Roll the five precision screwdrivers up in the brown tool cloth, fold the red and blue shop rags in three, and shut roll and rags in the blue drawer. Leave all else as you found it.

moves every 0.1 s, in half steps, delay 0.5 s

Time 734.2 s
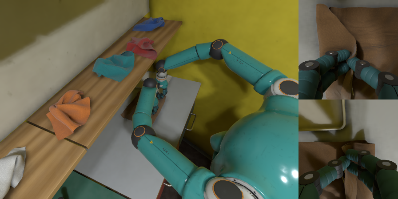C545 R499701456491600504590510458000t500494646i512504647m488504648e571613436 L484700421494599513409489541000t500508646i512494647m488495648e483641339

hold
R498500502t500503498i500499499m500497498 L498500502t500496497i500501498m500503497
R496500501t500493499i500508500m500507499 L496500501t500505499i500493499m500494499
R496502501t500487500i500514500m500514499 L496500501t500512500i500487500m500487499
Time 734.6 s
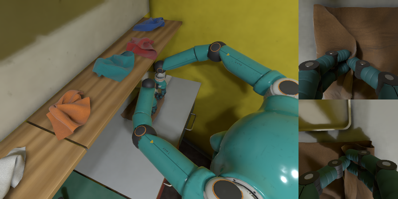C545 R498703456491600504590510458000t500494646i512504647m488504648e569615435 L483701422494599513409489541000t500508646i512494647m488495648e483641340

R496500501t500486500i500514500m500515499 L496502501t500513500i500487500m500486500
R496500501t500491500i500509500m500510500 L497502504t500508500i500492500m500491500
R496500501m500504500 L497500504i500497500
R496502501t500499500i500501500 L496500501
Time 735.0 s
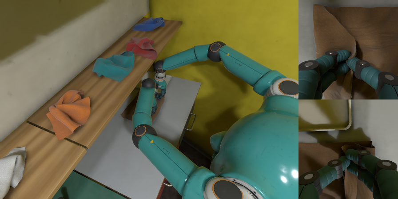C545 R498703457491600504590510458000t500494646i512505647m488505648e569615435 L483701422494599513409489541000t500508646i512494647m488494647e483641340

R495500503 L494500501
hold
hold
hold
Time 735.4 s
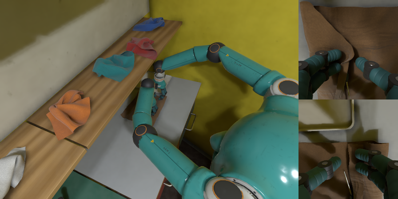C545 R497703457491600504590510458021t500480646i512519647m488519647e568615435 L482702423494599513409489541021t500520645i512482646m488481647e484641340

hold
R494500499501500504500 L497502504
R488500500503500507500 L493502507499500504500
R484498501505500509500 L489500508501500508500
R479498503504500511500 L484502510502500511500
R479498503504500513500 L482502511502500511500
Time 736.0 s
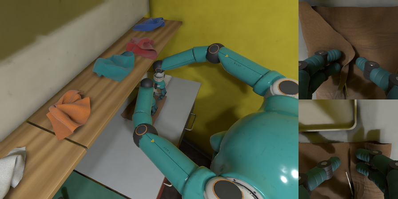C545 R496703457491600504590510458022t500480646i512519647m488519647e567616434 L481702423494599513409489541022t500520645i512481646m488481647e484640340

R479500503506500513500 L482502513502500511500
R479500503506500513500 L484500514502500511500
R478500500506500511500 L484500512502500511500
R482500501505500509500 L487502508501500508500
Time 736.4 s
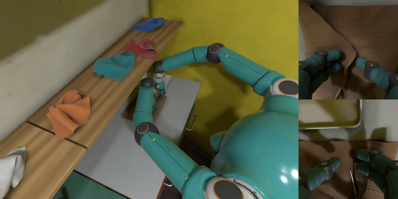C545 R494703457487599506590514459022t500480646i512519647m488519647e568616435 L480702424491599513410487541022t500520645i512481646m488481647e485640342

R488500500503500507500 L491502507501498504500
hold
L498500502500500502500
hold
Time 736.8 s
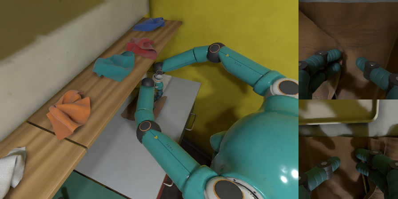C545 R489702458478597510588524459022t500480646i512519647m488519647e568616435 L476702427484598515411479541022t500520645i512481646m488481647e488639343

R498500500
hold
R500498500 L500498500
R506492501 L496494497
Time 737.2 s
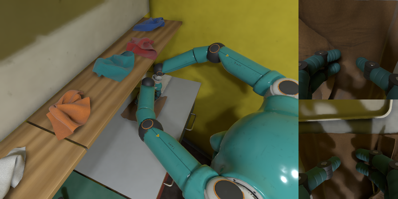C545 R486703458474596512587529460022t500480646i512519647m488519647e568616435 L474702428480597516412475540022t500520645i512481646m488481647e489639345

R510482502498500498500 L491488493
R514474504497500493500e504480501 L483480489
R518472503497500491500 L480478487
R529482498 L478478486502500500500
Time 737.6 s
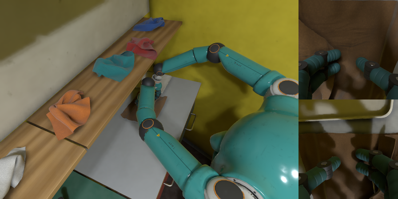C545 R486702458473596512587529460022t500480646i512519647m488519647e568616435 L473702428480597515412475540022t500520645i512481646m488481647e490639345

R538494492498500498500 L478480488506502501500
R542502490 L477488490510502504500
R540502490 L475494490511502506500
R540500490e533476511 L473494490511502506500
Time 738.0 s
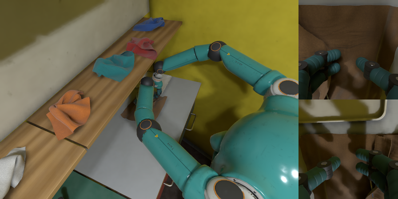C545 R488699459475596511587527460022t500480646i512519647m488519647e569613435 L472700427480597515412475540022t500520645i512481646m488481647e487638343

R538504490e529478509 L475494490514504504500
R528514492 L475494490513504506500
R517524497 L475496490511502506500
R506526499 L481496493510502504500
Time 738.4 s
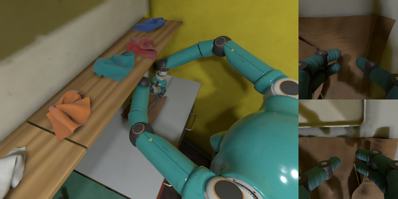C545 R495697458478597510588524459022t500480646i512519647m488519647e575609438 L467696424478596519413472540022t500520645i512481646m488481647e480637338

R502522498 L488496496508502501500
L494498497
R500504500
hold
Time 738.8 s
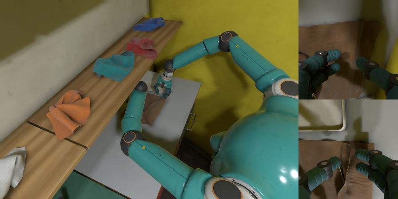C545 R503698456478597510588525460022t500480646i512519647m488519647e581605440 L461695422475592529415465539022t500520645i512481646m488481647e473638331

hold
hold
R493500503
R487500506500500502500
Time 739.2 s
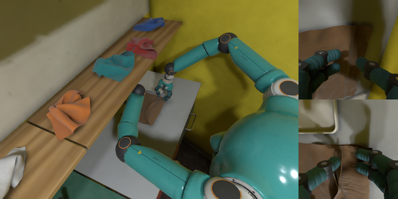C545 R504702455478597510588524460022t500480646i512519647m488519647e580607440 L458694421474590534416461538022t500520645i512481646m488481647e470639327

R478500509502500502500
R474500510502500502500
R470500511502500502500
R470500511502500502500
R470500511501500504500
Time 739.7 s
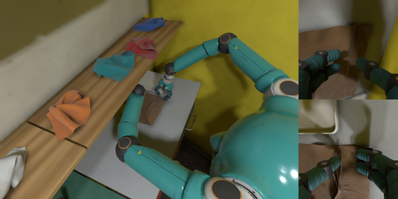C545 R503703456478597510588524460022t500480646i512519647m488519647e580608440 L458694421474590534416461538022t500520645i512481646m488481647e470639327

R472500512e478510488
R472500512502500502500
R472500510502500502500
R479504507502500502500
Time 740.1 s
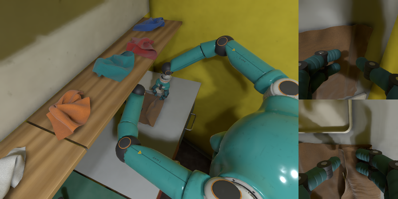C545 R498703458476597511588526460022t500480646i512519647m488519647e577611439 L458694421474590534416461538022t500520645i512481646m488481647e470639327

R485500508
hold
hold
R500500500
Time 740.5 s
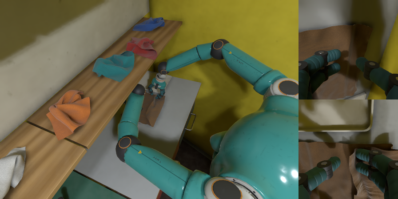C545 R491702460474596512587528460022t500480646i512519647m488519647e572613437 L458694421473590534416461538022t500520645i512481646m488481647e470638327

hold
R498498500
R492492501
R481484503
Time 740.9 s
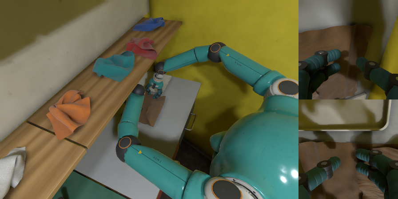C545 R488703461473596512587529460022t500480646i512519647m488519647e569616436 L458694421474590534416461538022t500520645i512481646m488481647e470639327

R471478502501500504500
R468476499503500509500
R468480499506500513500
R468484495508500515500 L500500500
R477490494508500515500
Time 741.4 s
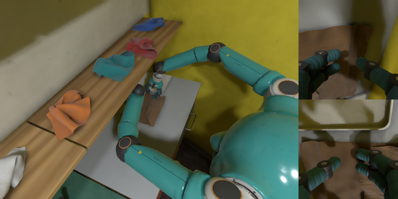C545 R487702462473596512587529460022t500480646i512519647m488519647e569616436 L458694421474590534416461538022t500520645i512481646m488481647e470639327

R484492497504500511500
hold
R496498499502500502500
hold
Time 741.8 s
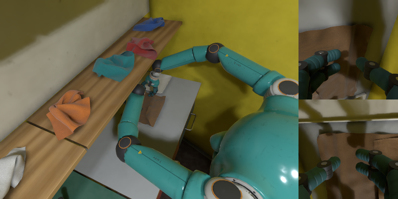C545 R480697462467593515585537461022t500480646i512519647m488519647e567616434 L458694421474590534416461538022t500520645i512481646m488481647e470639327

R500500500
R504500501 L502500498
R514500498499500496500 L513502492498500500500
R529500496495500491500e512484504 L527502482494500497500
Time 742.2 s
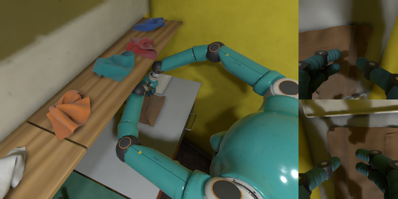C545 R477696461461590518582543463022t500480646i512519647m488519647e567614434 L458694421474590534416461538022t500520645i512481646m488481647e470639327

R546500493494500489500 L541502472491498494500
R558500493494500487500 L552504464489498492500
R564500492492500485500 L559506461489498490500
R564500492493500483500 L559506461487498490500
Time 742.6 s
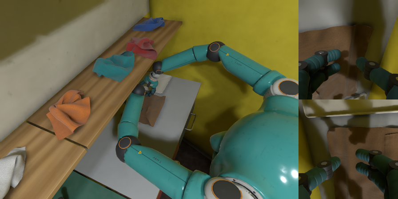C545 R477696461461590518582543463022t500480646i512519647m488519647e567614434 L459694421474590534416461538022t500520645i512481646m488481647e470639327

R558508489493500483500 L556512464485496492500
R554516488492500485500e519490507 L554520468483496493500
R540522488494500489500 L542522476483498495500
R526518492497500493500 L529518486486498496500
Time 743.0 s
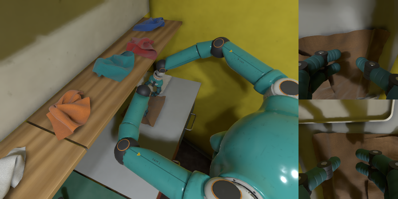C545 R488696460469594514585535461022t500480646i512519647m488519647e572610436 L468695414477593528414468539022t500520645i512481646m488481647e469639325

R513512496499500496500 L513512494492498499500
R504504499
hold
hold
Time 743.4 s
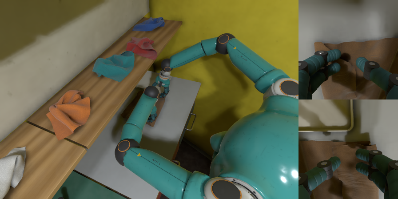C545 R500698457479597509589523459022t500480646i512519647m488519647e578607439 L480698407482597517411477540022t500520645i512481646m488481647e469640325

R498498500 L500498502
R498496500 L500496502e498506502
Re503500507 L500496500e491512503
R502498502e506504511 Le485518504
R500494502e510506514 L500496500e481522507
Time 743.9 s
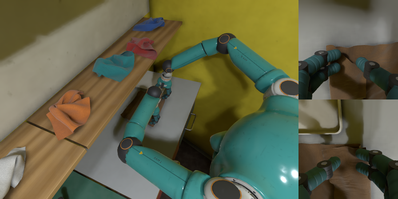C545 R503700456482598508589520459022t500480646i512519647m488519647e579607439 L483700405483598512411479540022t500520645i512481646m488481647e471641327

Re510510516 L500494502e478526509
Re512516516 Le478530511
Re512518514 Le482528509
R500496500e512522512 L500496500e484528510
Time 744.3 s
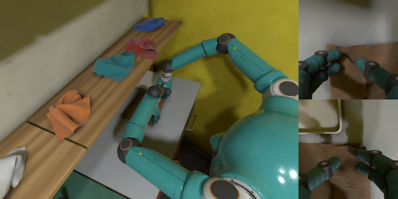C545 R503700456482598508589520459022t500480646i512519647m488519647e579608440 L483700405483598512411480540022t500520645i512481646m488481647e471643328

R500498500e511522510 L500498500e486526510
Re509522507 L500502498e489528508
R498500500e507520505 Le493522507
Re504516503 L500500500e495516505
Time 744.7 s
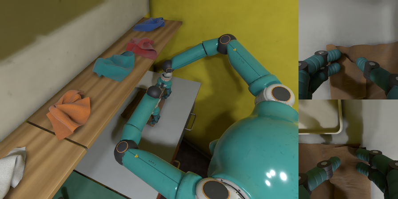C545 R503700456482598508589520459022t500480646i512519647m488519647e581610443 L483700406483598512411480541022t500520645i512481646m488481647e467648329

R500504500 Le497512506
hold
hold
R500500498
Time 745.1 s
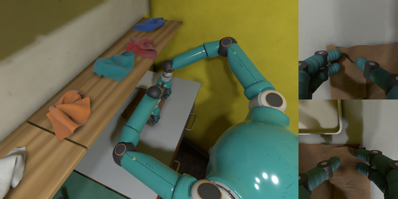C545 R503700457482598509589520459022t500480646i512519647m488519647e583615445 L483700405483598512411479540022t500520645i512481646m488481647e463655331

hold
R500502500
hold
R498504502 L498504502500500498500
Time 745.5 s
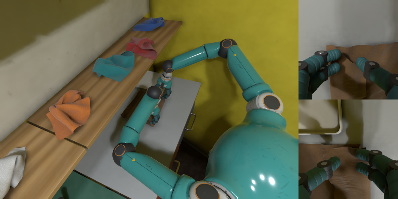C545 R503700457482598509589520459022t500480646i512519647m488519647e584618446 L483699406483598512411479541022t500520645i512481646m488481647e463657332

R493510503 L493508503503500496500
R489512504 L491512503505500497500
R489512504 L491512503504502499500
R489510504 L491512503506502499500
R489512504 L489512502
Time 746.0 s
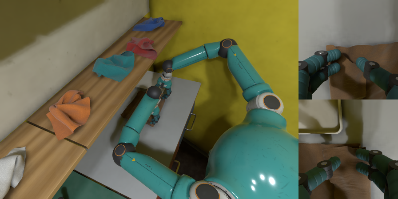C545 R503700456482598509589520459022t500480646i512519647m488519647e584618446 L483700406483598512411479541022t500520645i512481646m488481647e463657332

R491510503 L491508503504500499500
L498504502
hold
hold
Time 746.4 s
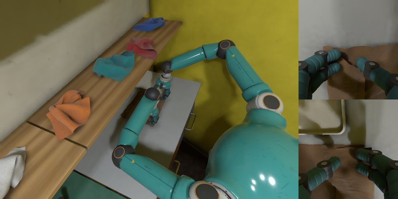C545 R501702457482598508589520459022t500480646i512519647m488519647e582619446 L482702406485598514411480540022t500520645i512481646m488481647e462659331

hold
hold
R500502502 L500502500
R500504502 L500504500
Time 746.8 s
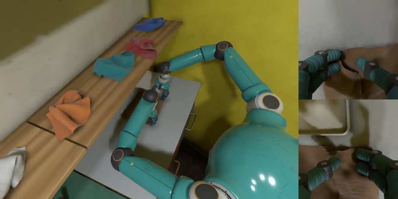C545 R499703458482598508589520459022t500480646i512519647m488519647e580620446 L480703407486597517411480540022t500520645i512481646m488481647e461660329

hold
hold
hold
hold
R500502500
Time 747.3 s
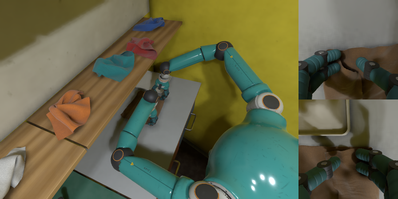C545 R499704458482598509589520459022t500480646i512519647m488519647e580621446 L480703407486597517411480540022t500520645i512481646m488481647e461660329

R500504500 L500502500
hold
hold
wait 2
Ri500501501
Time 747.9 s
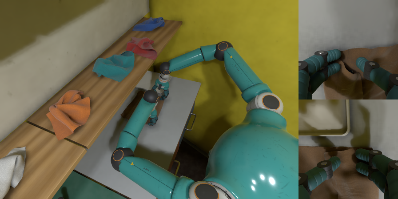C545 R499704458482598508589520459022t500480646i512519646m488519647e580621446 L480704407486597517411480540022t500520645i512481646m488481646e461660329

L500502502
R500502500
R500504500m500501500 L500504500
hold
Ri500502501
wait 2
Ri500503501 L500502500
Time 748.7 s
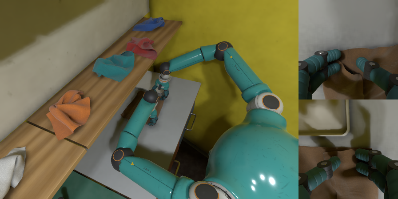C545 R499704458482598509589520459022t500480646i512518647m488519647e580621446 L480704407486597517411480540022t500520645i512481646m488481646e461660329

hold
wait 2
R505504497 L503502496
R509504491498500498500i500503501 L509502493
R516504486i500504501 L514502488i500499501
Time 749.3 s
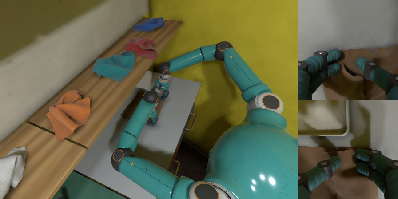C545 R499704458482598509589520459022t500480646i512518647m488519646e580621446 L480705407486597517411480540022t500520645i512481646m488481646e461661329

R519504485498500498500 L519502485
R523504485498500498500i500505501 L521502483i500498501
R523504483499500496500 L521502483i500497501
R523504483499500496500e510490500 L519502483
R521504483i500505501e510490500 L519502483i500496501
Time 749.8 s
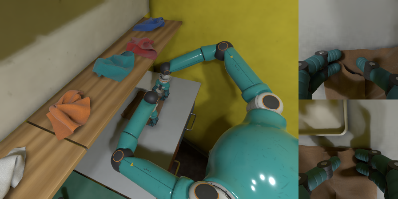C545 R500704457482598508589520459022t500480646i512518646m488519646e580621446 L481705406486597518411480540022t500520645i512482646m488481646e461661328

R521504483498500498500m500501501e512490500 L521502483
R521504485497500495500e512498502 L521502485i500495501
R523504485i500504502e512498502 L521502485
R523504483 L521502483
